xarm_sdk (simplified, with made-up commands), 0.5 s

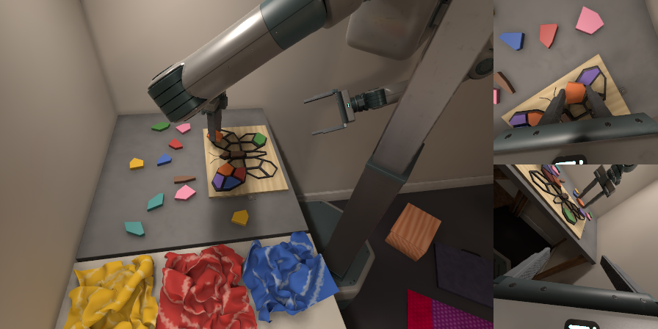R 233 -86 57, 74 54 -41, 65 -39 66, 128. L 460 255 51, 0 0 -100, 40 -92 0, 52. Base. Camera -126 853 691, 42 -59 -69, -78 -62 5
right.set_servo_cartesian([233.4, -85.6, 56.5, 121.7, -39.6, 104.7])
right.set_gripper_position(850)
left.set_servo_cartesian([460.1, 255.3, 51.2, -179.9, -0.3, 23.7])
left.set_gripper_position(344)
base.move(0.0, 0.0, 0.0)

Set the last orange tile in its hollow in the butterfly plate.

right.set_servo_cartesian([233.3, -85.6, 56.5, 121.7, -39.6, 104.8])
left.set_servo_cartesian([444.3, 238.4, 37.7, -180.3, 0.2, 11.1])
left.set_gripper_position(303)
base.move(-0.1, -0.1, 0.0)
